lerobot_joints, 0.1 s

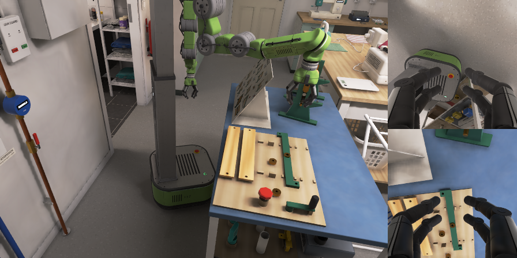R joints 50 6 81 22 123 144 104, 394 -566 1048, -1 1 -100, 86 -51 -1, 40, tips 19 -28 147, 18 28 147, -18 28 147, -18 -28 147. L joints 74 -5 -2 68 155 87 -88, 135 388 604, -6 -20 -98, 98 19 -10, 40, tips 18 28 147, 18 -27 147, -18 -27 147, -18 27 147. Torso joints 781. Base. Camera -276 -1438 1574, 20 80 -56, 97 -22 3
{"right_j1.pos": 49.8, "right_j2.pos": 6.3, "right_j3.pos": 81.4, "right_j4.pos": 22.4, "right_j5.pos": 123.2, "right_j6.pos": 144.1, "right_j7.pos": 103.7, "right_grip.pos": 32, "right_thumb_x.pos": 18.7, "right_thumb_y.pos": -28.0, "right_thumb_z.pos": 146.9, "right_index_x.pos": 18.4, "right_index_y.pos": 28.1, "right_index_z.pos": 146.6, "right_middle_x.pos": -18.4, "right_middle_y.pos": 28.1, "right_middle_z.pos": 146.7, "right_ring_x.pos": -18.4, "right_ring_y.pos": -28.0, "right_ring_z.pos": 146.7, "left_j1.pos": 74.1, "left_j2.pos": -4.9, "left_j3.pos": -2.2, "left_j4.pos": 68.3, "left_j5.pos": 154.6, "left_j6.pos": 86.9, "left_j7.pos": -88.0, "left_grip.pos": 31, "left_thumb_x.pos": 18.4, "left_thumb_y.pos": 28.2, "left_thumb_z.pos": 146.8, "left_index_x.pos": 18.4, "left_index_y.pos": -27.4, "left_index_z.pos": 146.8, "left_middle_x.pos": -18.4, "left_middle_y.pos": -27.4, "left_middle_z.pos": 146.8, "left_ring_x.pos": -18.4, "left_ring_y.pos": 27.4, "left_ring_z.pos": 146.8, "t1.pos": 781.2, "forward.pos": 0.0, "left.pos": 0.0, "turn_left.pos": 0.0}

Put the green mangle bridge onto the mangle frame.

{"right_j1.pos": 54.8, "right_j2.pos": 9.0, "right_j3.pos": 74.1, "right_j4.pos": 24.3, "right_j5.pos": 127.6, "right_j6.pos": 137.9, "right_j7.pos": 101.7, "right_grip.pos": 32, "right_thumb_x.pos": 18.7, "right_thumb_y.pos": -28.0, "right_thumb_z.pos": 146.8, "right_index_x.pos": 18.4, "right_index_y.pos": 28.2, "right_index_z.pos": 146.5, "right_middle_x.pos": -18.4, "right_middle_y.pos": 28.2, "right_middle_z.pos": 146.6, "right_ring_x.pos": -18.4, "right_ring_y.pos": -28.1, "right_ring_z.pos": 146.7, "left_j1.pos": 74.1, "left_j2.pos": -5.0, "left_j3.pos": -2.2, "left_j4.pos": 68.4, "left_j5.pos": 154.6, "left_j6.pos": 86.9, "left_j7.pos": -88.0, "left_grip.pos": 32, "left_thumb_x.pos": 18.4, "left_thumb_y.pos": 28.6, "left_thumb_z.pos": 146.9, "left_index_x.pos": 18.4, "left_index_y.pos": -27.7, "left_index_z.pos": 146.9, "left_middle_x.pos": -18.4, "left_middle_y.pos": -27.7, "left_middle_z.pos": 146.9, "left_ring_x.pos": -18.4, "left_ring_y.pos": 27.7, "left_ring_z.pos": 146.9, "t1.pos": 781.1, "forward.pos": 0.0, "left.pos": 0.1, "turn_left.pos": 0.0}
